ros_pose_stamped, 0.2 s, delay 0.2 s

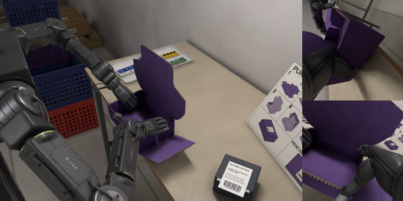R 449 -116 73, 10 48 -87, 99 7 16, 81, tips 16 -31 89, 18 110 90, -1 111 90, -13 108 89, -26 105 71. L 477 111 26, 47 8 -88, -10 99 4, 5, tips 11 -32 103, 18 -49 104, 4 -50 104, -11 -50 102, -23 -50 92. Base. Camera 126 -819 802, 35 72 -60, 89 -46 -3
right_pose: {position: {x: 0.4489, y: -0.1156, z: 0.0725}, orientation: {x: -0.646, y: -0.721, z: -0.219, w: 0.124}}
right_gripper: {position: 0.0806}
right_thumb: {thumb_x: 0.0155, thumb_y: -0.0313, thumb_z: 0.0885}
right_index: {index_x: 0.0177, index_y: 0.1100, index_z: 0.0899}
right_middle: {middle_x: -0.0008, middle_y: 0.1111, middle_z: 0.0902}
right_ring: {ring_x: -0.0133, ring_y: 0.1083, ring_z: 0.0893}
right_little: {little_x: -0.0260, little_y: 0.1046, little_z: 0.0706}
left_pose: {position: {x: 0.4769, y: 0.1110, z: 0.0256}, orientation: {x: -0.042, y: 0.969, z: 0.029, w: 0.242}}
left_gripper: {position: 0.0050}
left_thumb: {thumb_x: 0.0110, thumb_y: -0.0319, thumb_z: 0.1030}
left_index: {index_x: 0.0178, index_y: -0.0492, index_z: 0.1040}
left_middle: {middle_x: 0.0038, middle_y: -0.0497, middle_z: 0.1039}
left_ring: {ring_x: -0.0107, ring_y: -0.0499, ring_z: 0.1018}
left_little: {little_x: -0.0229, little_y: -0.0495, little_z: 0.0920}
base: {forward: 0.0000, left: 0.0000, turn_left: 0.000}

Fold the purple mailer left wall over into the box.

right_pose: {position: {x: 0.4528, y: -0.1150, z: 0.0692}, orientation: {x: -0.634, y: -0.723, z: -0.259, w: 0.087}}
right_thumb: {thumb_x: 0.0080, thumb_y: -0.0234, thumb_z: 0.0937}
right_index: {index_x: 0.0176, index_y: 0.1100, index_z: 0.0899}
right_middle: {middle_x: 0.0010, middle_y: 0.1122, middle_z: 0.0900}
right_ring: {ring_x: -0.0048, ring_y: 0.1105, ring_z: 0.0878}
right_little: {little_x: -0.0261, little_y: 0.1052, little_z: 0.0695}
left_pose: {position: {x: 0.4801, y: 0.1118, z: 0.0190}, orientation: {x: -0.043, y: 0.969, z: 0.030, w: 0.242}}
left_gripper: {position: 0.0006}
left_thumb: {thumb_x: 0.0146, thumb_y: -0.0448, thumb_z: 0.0980}
left_index: {index_x: 0.0176, index_y: -0.0448, index_z: 0.1026}
left_middle: {middle_x: 0.0038, middle_y: -0.0472, middle_z: 0.1031}
left_ring: {ring_x: -0.0103, ring_y: -0.0490, ring_z: 0.1008}
left_little: {little_x: -0.0228, little_y: -0.0499, little_z: 0.0919}
base: {forward: 0.0000, left: -0.0001, turn_left: 0.000}
